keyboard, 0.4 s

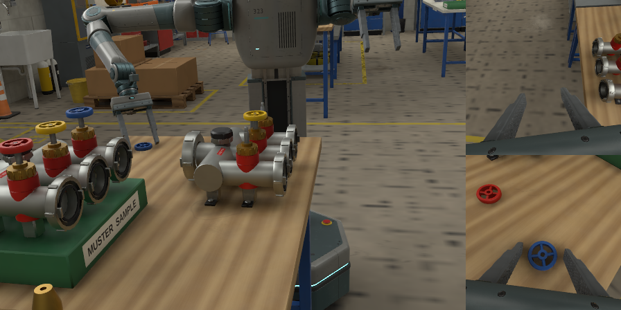R -326 493 1578, 25 80 -54, -91 1 -42, 82. L 388 201 1384, -2 79 -61, -100 0 4, 70. Base. Camera 513, -2 33 94, 100 6 0

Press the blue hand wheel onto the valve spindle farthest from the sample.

R> d1 f1 x40
